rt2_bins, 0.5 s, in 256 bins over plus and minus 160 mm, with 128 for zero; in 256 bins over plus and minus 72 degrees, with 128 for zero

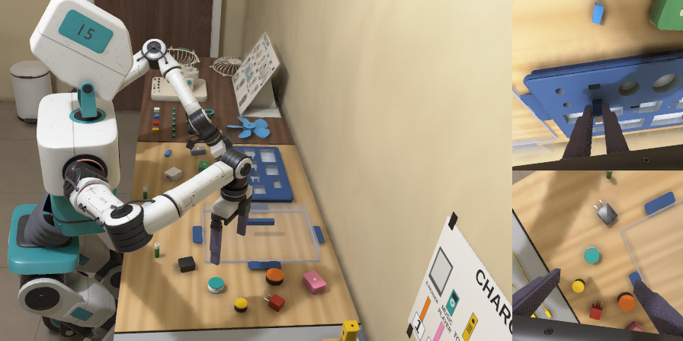R 399 -400 162, 0 0 -100, 71 71 0, 128. L 573 71 62, 58 -10 -81, 17 99 -1, 17. Base. Camera 70 -1399 1091, 30 78 -55, 95 -29 10

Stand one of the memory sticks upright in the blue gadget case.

0 128 128 128 128 128 128 0 128 128 119 128 128 128 239 128 128 128
